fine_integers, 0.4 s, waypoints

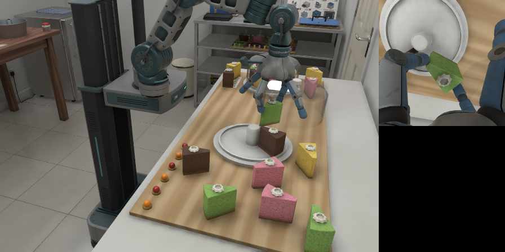R 560 -183 138, -2 -1 -100, 50 87 -2, 68, tips 0 -43 157, 115 0 146, 0 44 157, -115 0 145. Base. Camera 619 -1132 574, -28 82 -49, 95 33 0
55973,-18268,13761,-8082,-30135,186,6809,0,-4329,15701,11520,0,14552,0,4380,15708,-11458,0,14521,0,0,0

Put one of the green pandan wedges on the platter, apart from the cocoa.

55876,-18356,9751,-8022,-29841,1846,5342,0,-4139,15659,11577,0,14469,0,4073,15642,-11518,0,14525,5,0,0
